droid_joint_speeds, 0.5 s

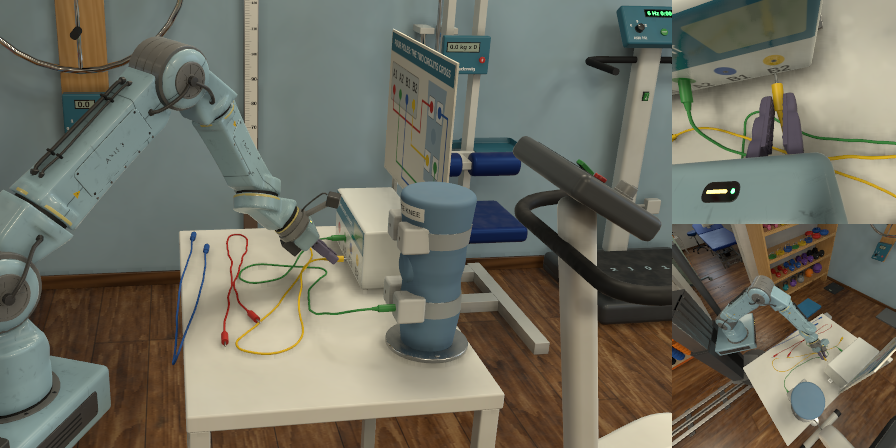R joints 29 46 6 102 -115 37 -56, 601 -348 57, 33 -67 -67, -90 -44 0, 11. Torso joints 527. Base. Camera -817 -719 673, 91 23 -35, 26 -96 4

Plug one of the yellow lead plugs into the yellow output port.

[0.00, 0.02, 0.00, -0.03, 0.02, -0.01, -0.02, 1.00, 0.000, 0.000, 0.000, 0.000]
